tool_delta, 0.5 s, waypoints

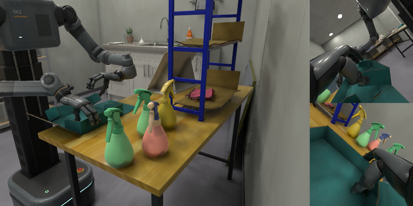R -289 381 841, 24 97 -9, 89 -26 -39, 92, tips 17 -7 123, 29 101 125, 6 102 125, -18 102 121. L -312 310 1077, -52 73 -45, 54 69 49, 58, tips 17 -9 124, 27 -84 125, 6 -84 124, -16 -84 121. Base. Camera 413, 0 34 94, 100 1 0

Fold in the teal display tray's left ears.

R497490515501499500493t501503501i499492500m500500500r500500500 L500503458495493492501t500500500i500499500r500500500 B500500500
